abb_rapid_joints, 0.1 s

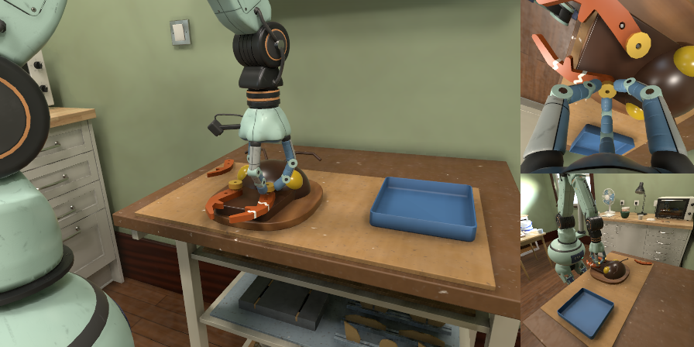R joints 13 17 121 4 33 -21, 373 -93 81, 0 0 -100, 100 8 0, 21, tips 0 -18 146, 15 11 146, -17 9 146. Torso joints 241. Base. Camera -185 -430 331, 80 50 -33, 52 -85 -5
MoveAbsJ [13.3,17.1,121.1,4.0,32.9,-21.0], vmax, fine, tool0;
g_MoveTo 21.4;
Set_thumb [0.0,-18.0,146.2];
Set_index [15.3,10.6,146.2];
Set_middle [-17.3,9.0,145.9];
Set_torso [240.7];
Set_base [0.0,0.0,0.0];

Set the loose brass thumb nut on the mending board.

MoveAbsJ [13.2,17.1,121.1,3.8,33.0,-48.2], vmax, fine, tool0;
g_MoveTo 6.4;
Set_thumb [0.0,-2.4,139.1];
Set_index [-2.7,-3.3,135.2];
Set_middle [3.5,-0.3,134.9];
